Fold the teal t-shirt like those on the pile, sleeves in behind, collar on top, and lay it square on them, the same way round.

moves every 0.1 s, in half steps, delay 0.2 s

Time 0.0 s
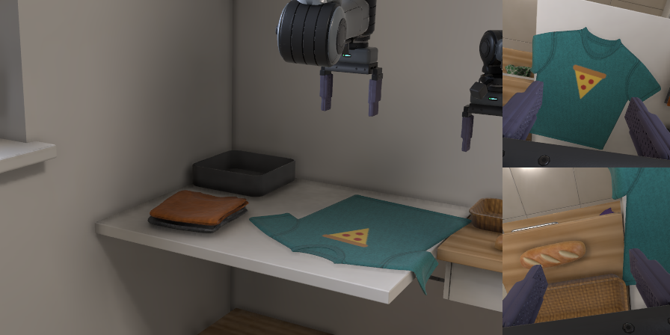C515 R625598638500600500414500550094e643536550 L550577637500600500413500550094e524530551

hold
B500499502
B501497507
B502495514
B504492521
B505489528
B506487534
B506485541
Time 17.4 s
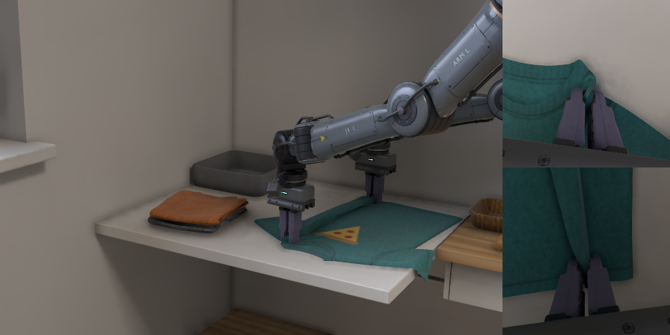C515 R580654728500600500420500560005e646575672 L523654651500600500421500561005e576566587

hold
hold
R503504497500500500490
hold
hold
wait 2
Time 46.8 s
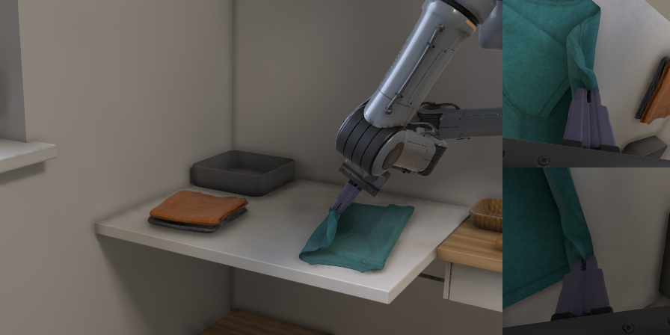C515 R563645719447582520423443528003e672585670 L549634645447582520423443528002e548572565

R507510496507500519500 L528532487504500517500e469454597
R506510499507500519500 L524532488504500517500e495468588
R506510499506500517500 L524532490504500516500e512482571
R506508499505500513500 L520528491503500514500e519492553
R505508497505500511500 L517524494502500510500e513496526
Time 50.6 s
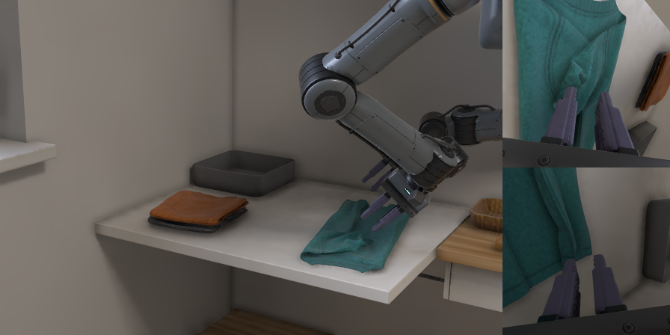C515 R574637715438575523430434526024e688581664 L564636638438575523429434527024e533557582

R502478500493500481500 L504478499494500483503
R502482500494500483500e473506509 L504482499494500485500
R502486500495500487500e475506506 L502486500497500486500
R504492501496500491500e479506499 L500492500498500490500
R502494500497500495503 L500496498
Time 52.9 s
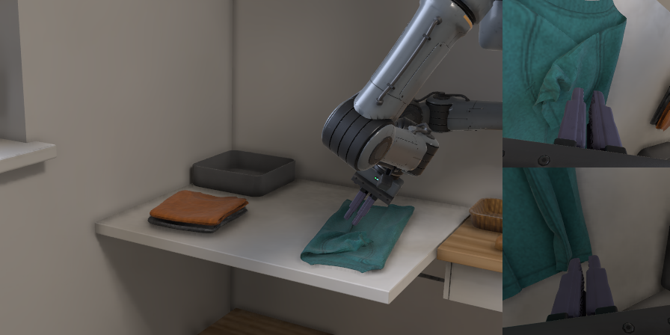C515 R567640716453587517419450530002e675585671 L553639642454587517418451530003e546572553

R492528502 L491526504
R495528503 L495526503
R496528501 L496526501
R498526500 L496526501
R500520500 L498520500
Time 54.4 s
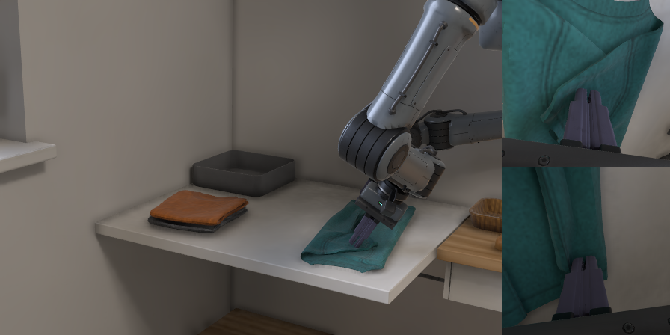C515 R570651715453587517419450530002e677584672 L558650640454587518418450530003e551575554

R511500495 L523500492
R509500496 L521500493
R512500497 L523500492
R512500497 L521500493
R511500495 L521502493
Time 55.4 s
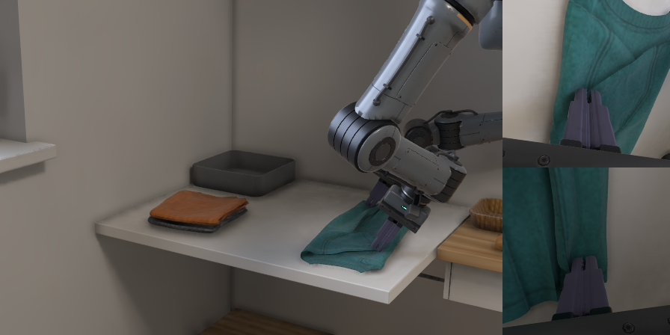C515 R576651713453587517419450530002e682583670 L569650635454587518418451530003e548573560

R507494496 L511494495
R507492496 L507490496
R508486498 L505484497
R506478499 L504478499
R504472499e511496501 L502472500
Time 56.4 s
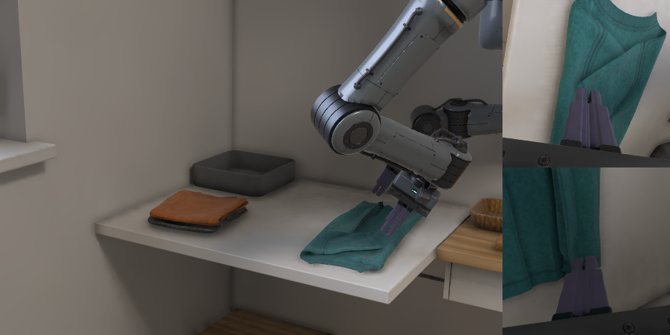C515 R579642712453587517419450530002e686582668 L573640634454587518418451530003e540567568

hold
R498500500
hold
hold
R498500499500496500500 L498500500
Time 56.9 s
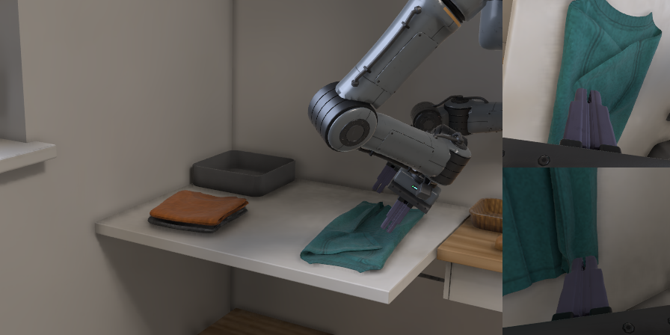C515 R579641712453587517419450530002e686582668 L573639634454587517418451530003e539566569

R493498498502492500505 L495498503498502500504
R489498497504486499500 L487498507498502499500
R484498496506480499506 L482498511499502496505
R481496497505474497500 L476498512499502494500
R478496495507468496500 L472498513497502495503
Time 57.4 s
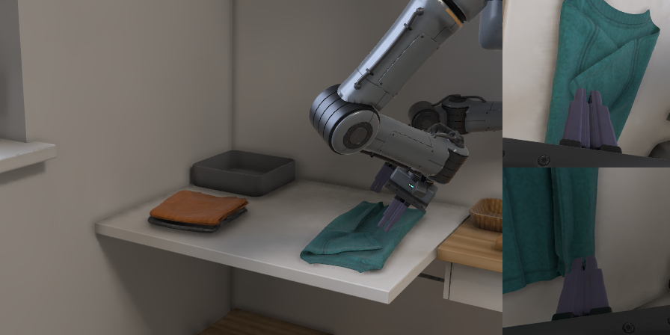C515 R577640711452587515416450520002e685582670 L570639636455588517418452532006e541568564

R476496496509466496500 L469498516497502495500
R474496494509466496503 L469496518499504494500
R473494492507464496500e468500537 L469496516499504494500
R473496492507464496500 L469496516497504497504
R474496496509464496500 L469496518497502497500
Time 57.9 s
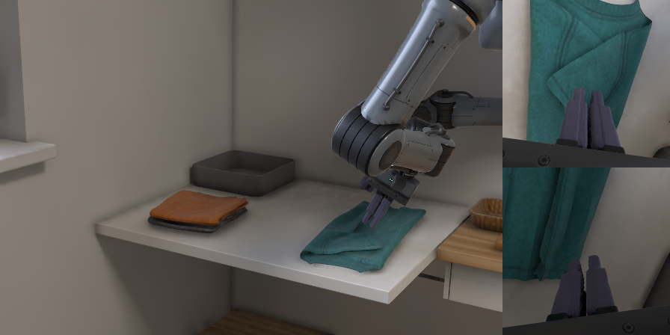C515 R570639710452588506412453488009e678583679 L562638640461591515416458535007e551574552

R474496494509464494504 L469496518499502494500
R475496492507464494500 L469496516499504494500
R475496492507464496500 L468496514497502495503
R476496494509464496500 L469496518497502495500
R474496496509466496503 L469496518499504494500
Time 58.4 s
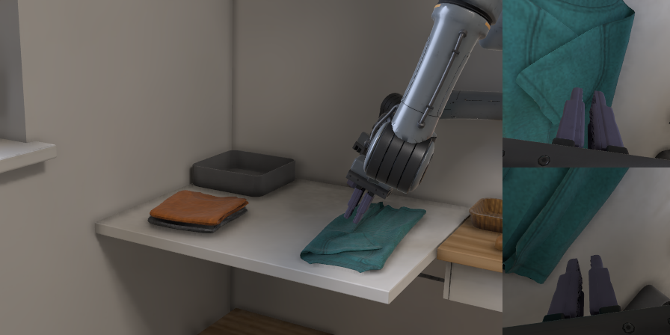C515 R563638708456590497420459455013e668582688 L554637644466593514415463538014e563580550

R474494494507466496500 L469496516499504494500
R475496492507464496500 L469496516497502495503
R474496494509464496500 L469496516497502495500
R476496496509464496504 L469496516497502495500
R476494494507464494500 L469498516497502495500
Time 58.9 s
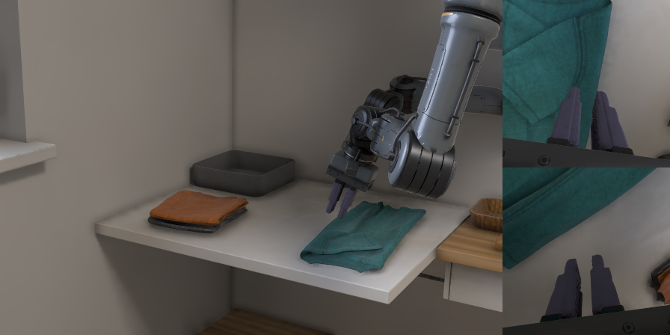C515 R556637706461592491439467428016e657579695 L545636649472595512414469542017e573583554

R476496494507464494500 L469496516499504494504
R474496496509464496500 L469496516499504494500
R476496494509464496503 L471496516497502495500
R476494494509466496500 L469496518497502495500
R474494496509466496500 L468496518497502495503
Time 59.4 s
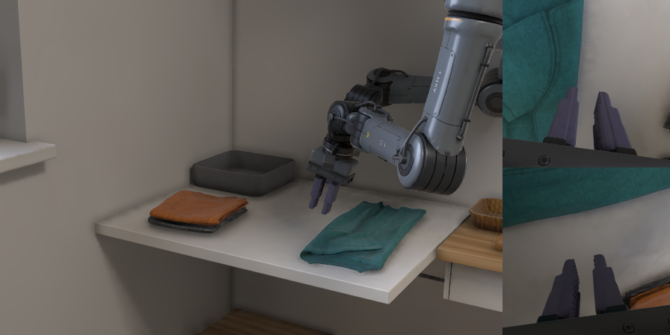C515 R549636705470594487466476409023e644575701 L537635653478597510414476545021e577584563

R476496496509464496500 L469496516497504495500
R476496496507464496503 L471494516499504494500
R478496495507464496500 L469496516499502494500
R476496496509464496500 L469496516497502495504
R477496498509466496500 L469494518497502495500
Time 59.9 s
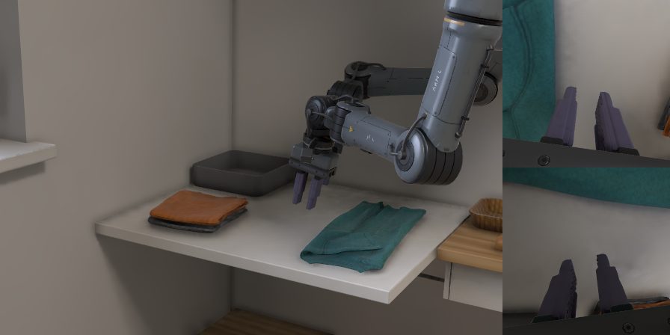C515 R542635704478596485498485401026e631569705 L528634658484598508414482548024e577583573

R477496498509466494504 L469494516497504495500
R476496496509464494500 L469496516497504495500
R474494496509464496500 L469496516497502495503
R474494496509464496500 L469496518499502494500
R477496498509466496503 L469496516499502494500
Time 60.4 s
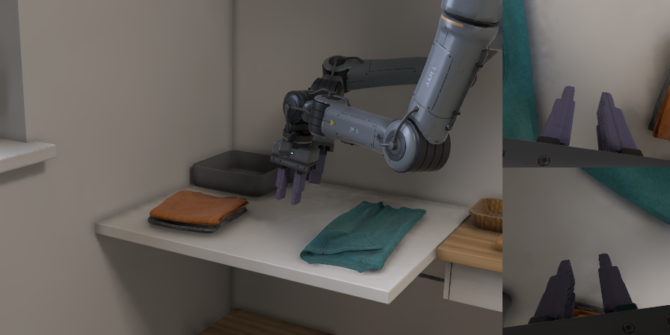C515 R536633703487598488531492405030e618561706 L519633663489599505415488551031e573580583

R477496498507466496500 L469496516497502495500
R477496498507464496500 L469494516497504495503
R474494496509464496500 L469494516497504495500
R474494496509464496503 L468496514497502495500
R474494496507466496500 L471496516499502494500
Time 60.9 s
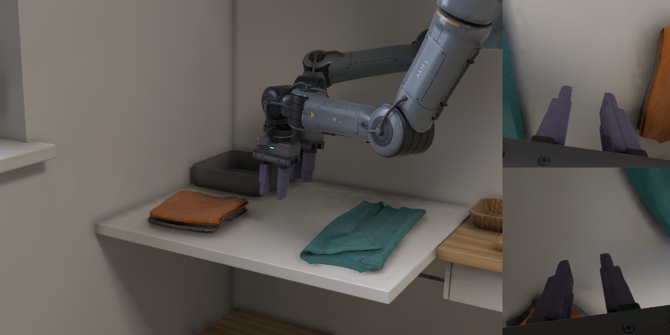C515 R529632702495600493561498421033e606552703 L511632667495600502416494554034e567575593

R477496500507468496500 L473496515499502494503
R481496499507472496500 L476496512497502497500
R485496498506478499500 L480496511497502497500
R489498499504484499500 L485498508
R494500500504490499500 L491498504
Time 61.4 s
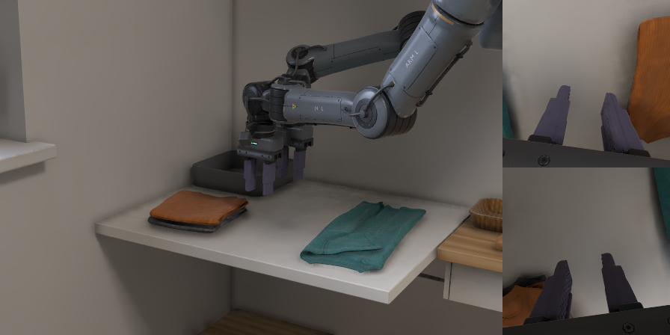C515 R523631701499600499581500441036e596543698 L504631671500600500417500555037e561568601

L496500501
R500500500
hold
hold
hold
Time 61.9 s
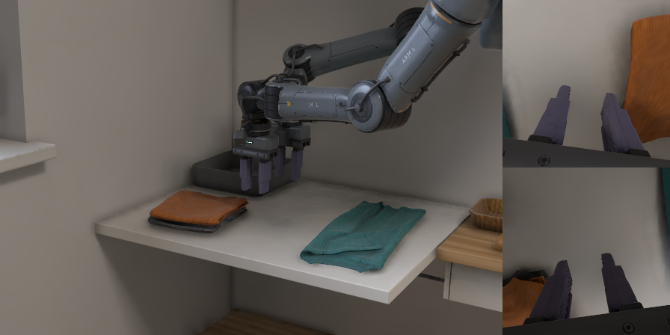C515 R522631701500600500584500445036e594542697 L503631672500600500417500555037e560567602

B500502496
B500506490
B500511482
B500515475
B500519468
B501523461
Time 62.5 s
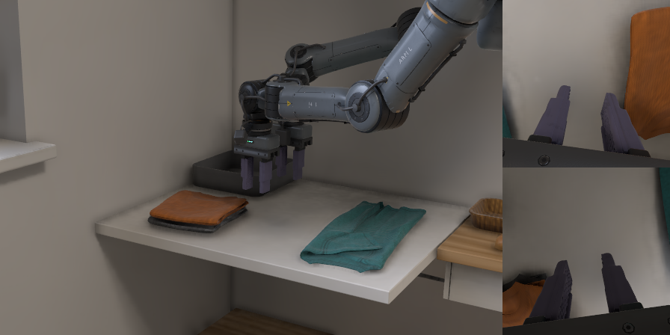C515 R524631703500600500581500442036e597542695 L504631674500600500419500558037e558567602

B501528455
B501531449
B501534443
B502537438
B503540433
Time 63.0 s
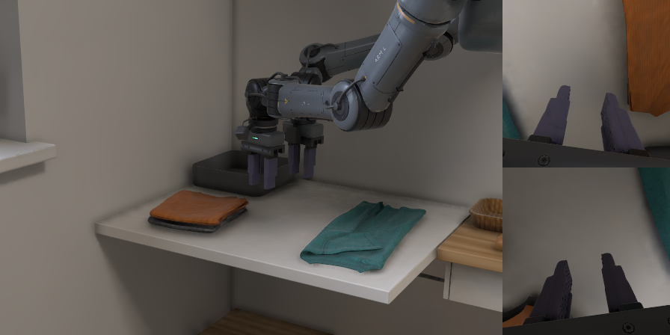C515 R533631709500600500570500429036e604542689 L508631683500600500430500571037e549567604

B503542429
B503544426
B503546423
B503548421
B503549419
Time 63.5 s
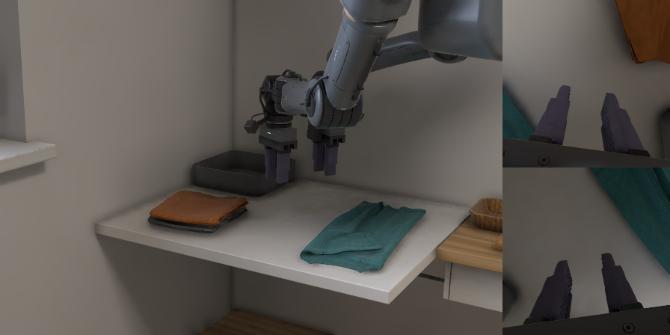C515 R550631715500600500549500413036e612542676 L518631697500600500451500587037e536567610

B504549418
B504549417
B504549417
B503549418
B503548420
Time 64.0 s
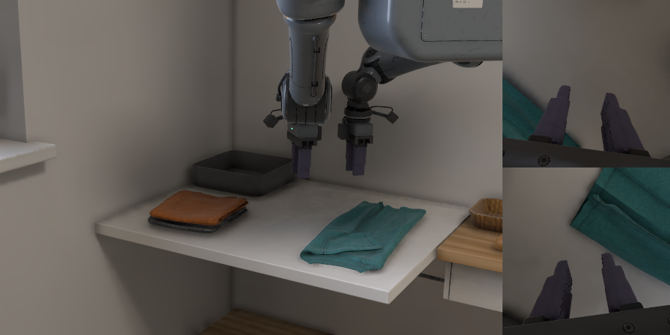C515 R569631716500600500519500402036e617542660 L534631709500600500481500598037e524567621

B503546422
B503545425
B503543429
B503540433
B502537437
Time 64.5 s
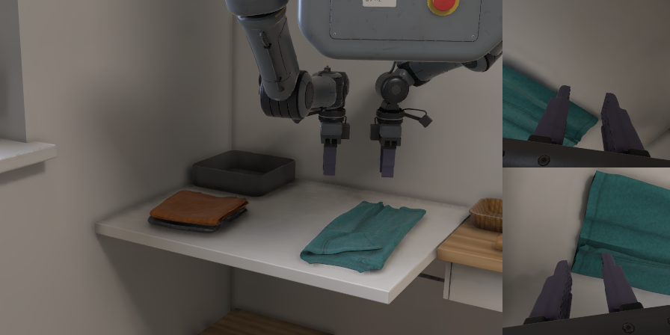C515 R588631711500600500489500401036e617542644 L552631715500600500511500599037e516567634

B502534442
B501531448
B501528455
B501524461
B501519467
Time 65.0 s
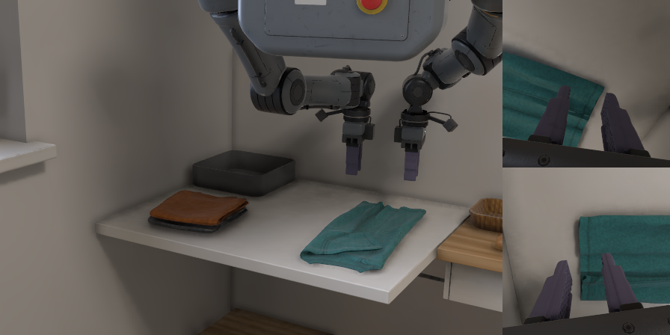C515 R600631705500600500467500405036e614542633 L566631716500600500533500594037e513567644

B500515474
B500511481
B500507488
hold
hold
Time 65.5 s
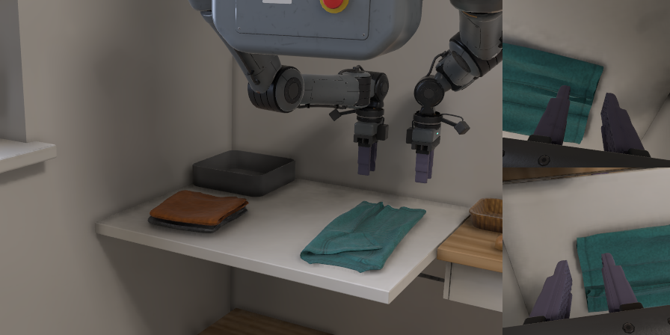C515 R605631700500600500458500409036e612542628 L573631716500600500542500591037e513567649

hold
R500504500 L500504500
R498510500 L500510500
R496518501 L500518500
R496526501 L498526499
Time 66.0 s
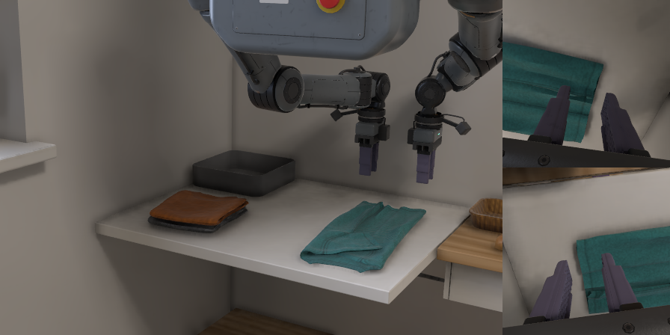C515 R606631700500600500457500410036e611542628 L573631716500600500543500590037e513567649

R494534500 L498534500
R494542500 L500542498
R492544502e469502508 L500544498
R493544504e470504505 L498544499
R494544501e475508500 L498542500
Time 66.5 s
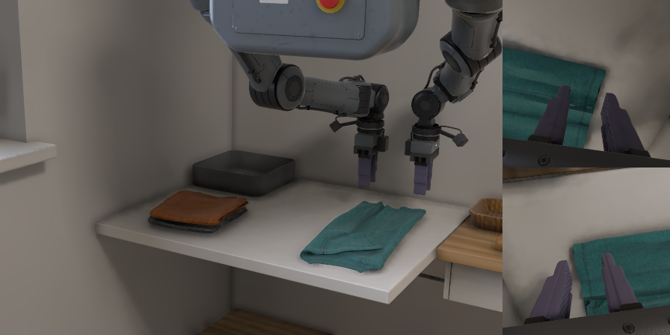C515 R604640700500600500457500410036e605542630 L573640715500600500543500590037e514566650

R494542501502498500500e480514495 L500542500500498500500
R496538501e487520491 L500538500
R496532501e489522488 L500530500
R496522501500500500500e491520490 L498520500
R498512500e494514493 L500512500
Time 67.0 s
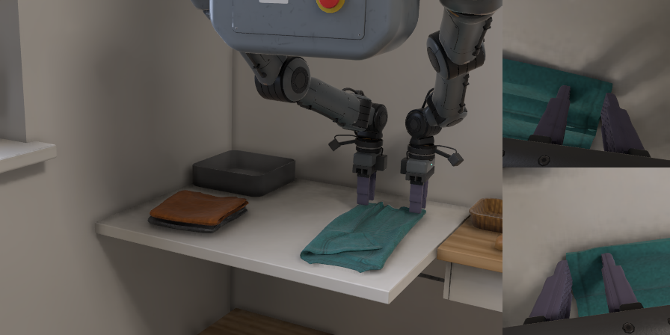C515 R603652701500600501458500409036e600546629 L573652715500600500542500591037e517561654

R500508500e497508497
Re497506497
hold
hold
R496508493500500500493e502512493 L497504497500500500490
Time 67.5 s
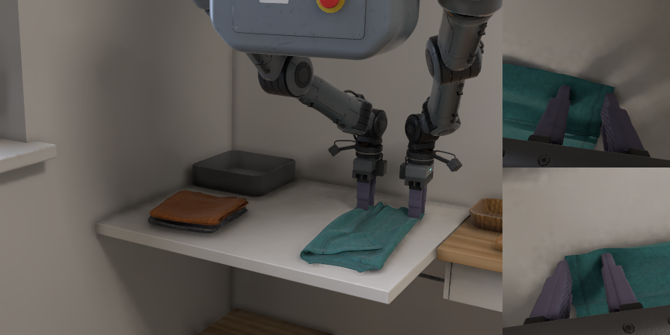C515 R603653701500600501458500409036e599547628 L573653715500600500542500591037e518560655

R496508491500500500490e505520486 L497504495500500500490
R495508489e506524484 L494504493500500500490
R494508485498500500490e508524482 L493506489500500500490
R494508485498500500490e506520484 L493506489500500500490
R494508485498500500490e505514486 L493504487499500502490
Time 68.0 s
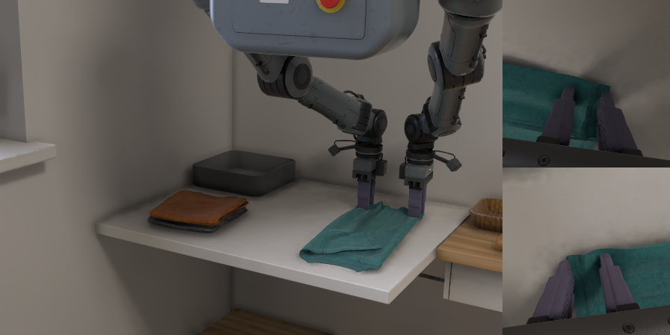C515 R602653701500600501458501409026e601552625 L573653715500600501542499591027e517563653

R496508484500500500490e505512488 L493506487499500502490
R496508483e506512490 L493506489498500500490
R496508484498500500492e504510491 L493506487498500500491
R494508485498500500492 L491506488500500500495
R494508485 L491506488500500500495
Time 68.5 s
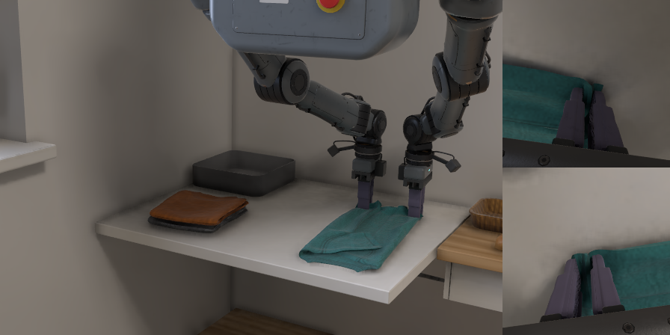C515 R601653699500600501458501409010e602555622 L572653714500600500542500591009e515564651

R497508486 L493506489
L496506493499500502500
R498508490 L496506493
hold
hold
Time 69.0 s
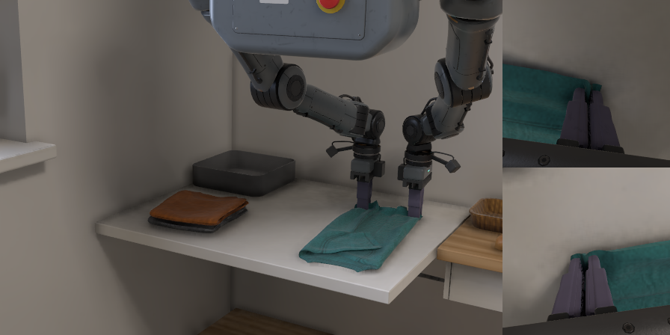C515 R601653698500600501458501409008e603557620 L572653713500600501542499591006e514566649

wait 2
Re497504497
Re492516485
Re486526479
Re484526479
Re483522482
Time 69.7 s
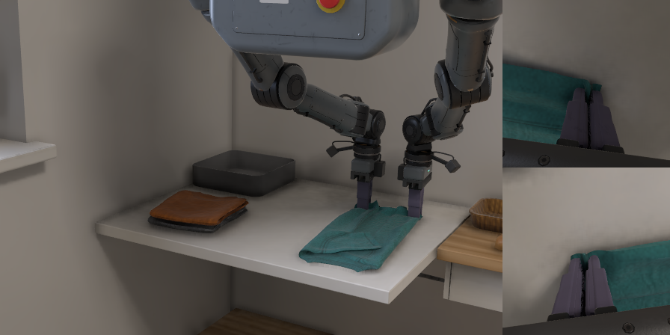C515 R601653698500600501458501409008e601560617 L572653712500600501542500591006e514566649

Re486518485
R498504490 L494502493
R495496489 L494494491
R495488489498500500495 L493486489
R494478491 L493476489
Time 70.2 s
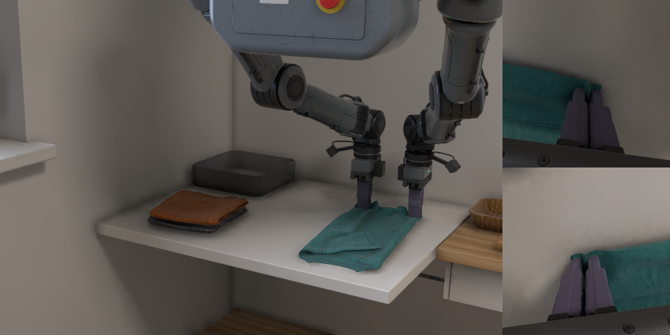C515 R601653697500600501458501409007e599565613 L571653712500600500542500591006e513567648

R494468491 L493468487
R492464485 L492464485
R491462482 L489464482
R491458482 L489460480
R488456478 L488456476
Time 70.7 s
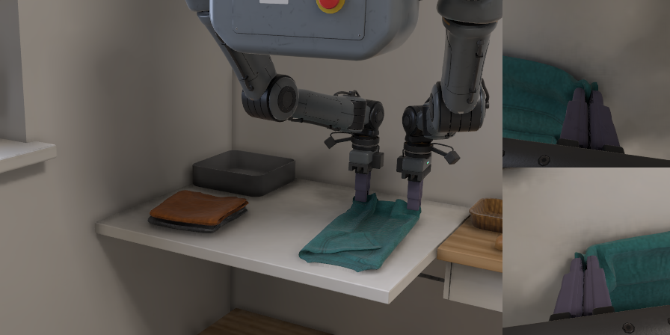C515 R599645694500600500458500409005e597570606 L569645708500600500542500591006e508573643

R487456474 L485456475
R487456472 L485456473
R486458470 L484458471
R486460470 L484460471
R485462467 L484462469
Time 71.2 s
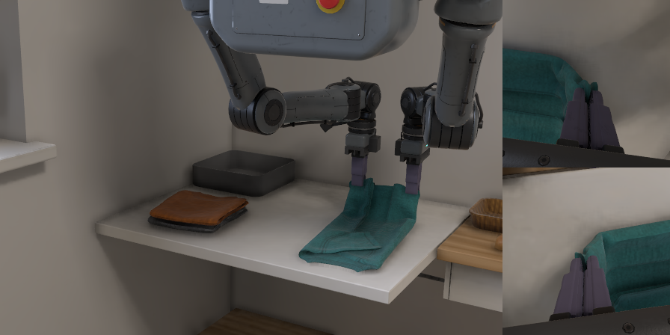C515 R596633687500600500458500409005e591576598 L565632702500600500542500591006e501578636

R483464467 L483464467
R483468467501500498500e478514462 L483468465500500500500
R483470465503500497500e487518456 L483472465504500499500
R482472461505500497500 L482472463505500497500
R482474461507500496500 L480472460505500497500
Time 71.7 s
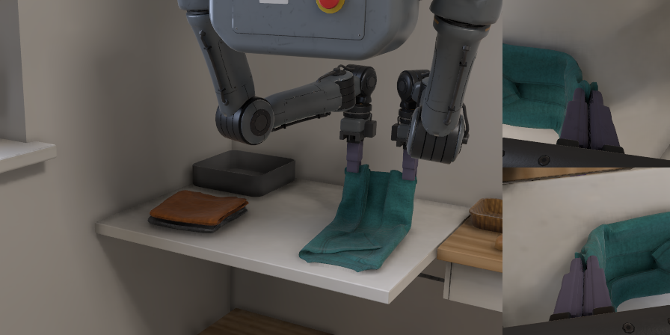C515 R591623678501600501458502409005e584580588 L561622693500600501542499591006e494581630

R480474462507500496500 L480474460508500498500
R480476460508500498500 L479476458508500498500e452508483
R479480458508500498500 L479478458507500496500e451508484
R481484457507500496500 L479484456507500496500
R481488457507500496500 L479490458507500496500
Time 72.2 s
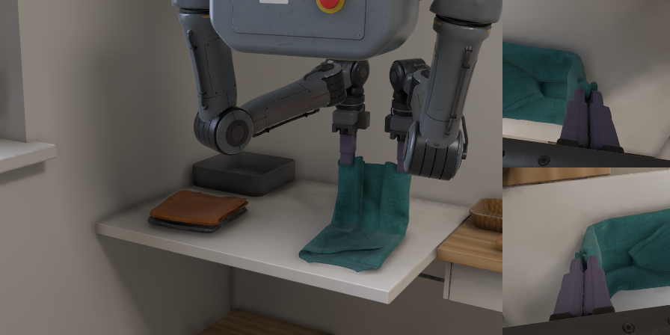C515 R586615667503600509458509410005e580584575 L555615681503600508542491590006e482584624

R480494460507500496500 L482494459507500496500
R480504460507500496500 L480502460509500496500
R482510459509500496500 L480510460509500496500
R482516459511500495500 L480516460509500496500
R482522459511500495500 L482522459509500496500
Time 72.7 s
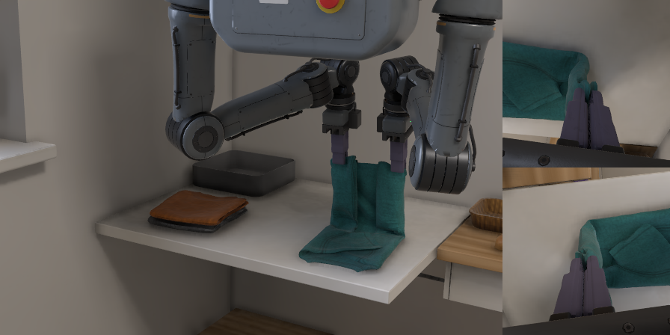C515 R580614656508598516458518411005e584586561 L550613670508598516541482589006e467585620

R482526461509500496500 L480526460509500496500
R480530462509500496500 L480530460511500495500
R481530464511500495500 L482532461511500495500
R483532465512498497500 L483530465511500495500
R485532467510498498500 L485530467509500496500
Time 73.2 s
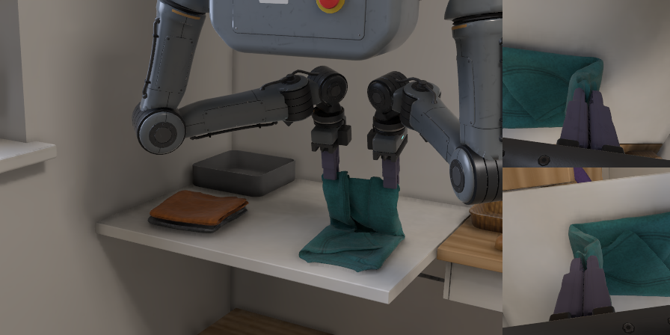C515 R575621644513596526460529413005e605584550 L544620658511596526540472587006e449580626

R484532469510500498500 L486532468509502496500
R484532471509500496500 L486532468507502496500
R487534472507500496500 L486534470507500496500
R487536472508500498500 L488536468507500496500
R487540472508500498500 L486538470507500496500
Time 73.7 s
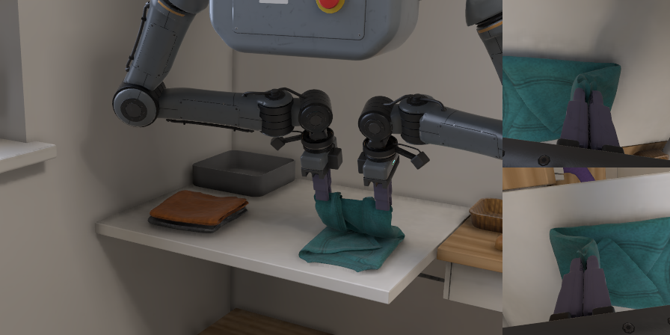C515 R570629635516592535462538416005e632574561 L540629649516593534539462584006e443569649

R489540474507500496500 L487540472507500496500
R487540474507500496500 L487540474507500496500
R490538478507500496500 L488538476505500497500
R493536481505500497500 L488536478506500499500
R493532481503500497500 L491532480506500499500
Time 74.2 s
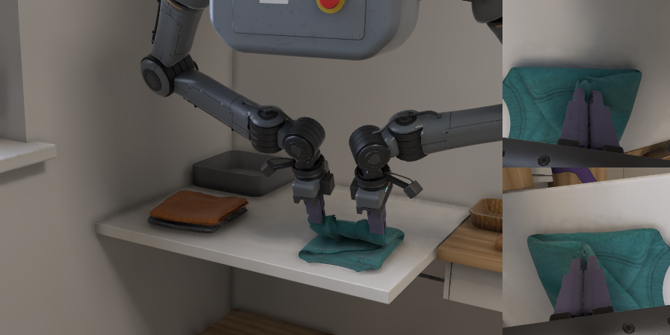C515 R567640628519589542462546420005e639562587 L536640642519589542537454581006e459559670

R494526485503500497500 L494526485504500499500
R498520490504500499500 L495520489502500500500
R497512495 L494514493502500500500
R499508496
L500502500
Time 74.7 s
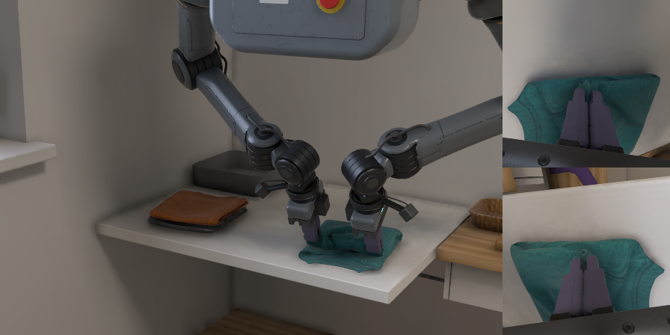C515 R566647624521587545463550421005e635560597 L534647638521587545536450579006e471558673

R500500500
R500498502501500498500
hold
hold
hold
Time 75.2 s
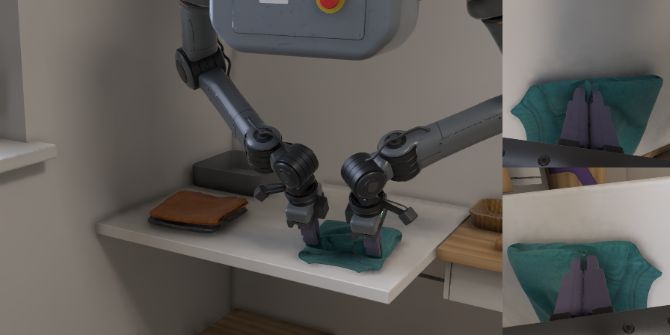C515 R566648624521586546464550422005e634560597 L534647638521587545536450579006e471558673

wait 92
R500500500500500500514 L500500500500500500513
hold
hold
hold
hold
hold
hold
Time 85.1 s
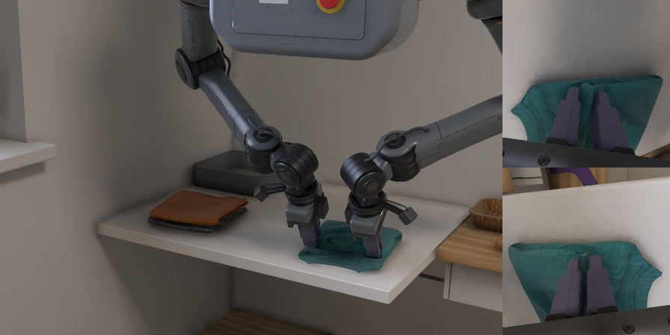C515 R566648624521586546464550422019e634560597 L534647638521587545536450579019e471558673

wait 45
R499500496499500502500 L499500496
R496500493497500503500 L496500493499500502500
R495500489494500501500 L495500489495500503500
R492500485492500502500 L492500485491500504500
R489500482491500504500 L492500484491500504500
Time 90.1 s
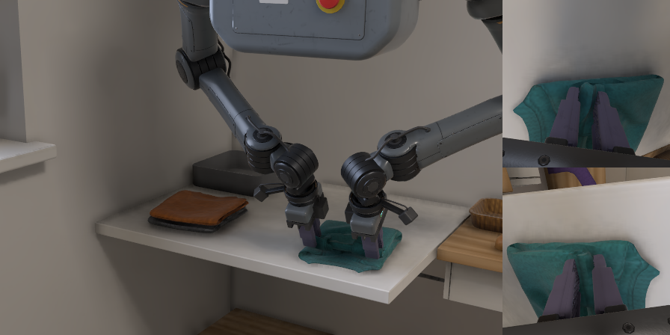C515 R565648623520587544463549421019e635561594 L534647637520587545537451579019e469559672

R491500482491500504500 L493502481490500502500
R494500483491500504500 L496502483490500502500
R494500485491498504500 L492500485491500504500
R492500485491500504500 L492500484491500504500
R492502485491500504500 L492502485491500504500
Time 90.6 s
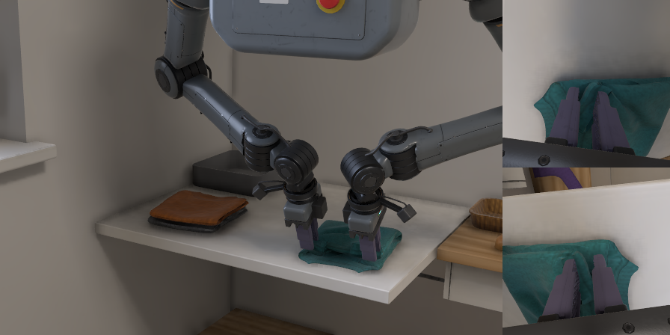C515 R563648618517592536461540417019e636566583 L532648632517592536538460583019e457564664

R492502484491500504500 L494502485491500504500
R494502485491500504500 L494502485491500504500
R494502485491500504500 L494500483489500505500
R492500484491500504500 L492500484489500505500
R491498482491500504500 L490500484491500504500
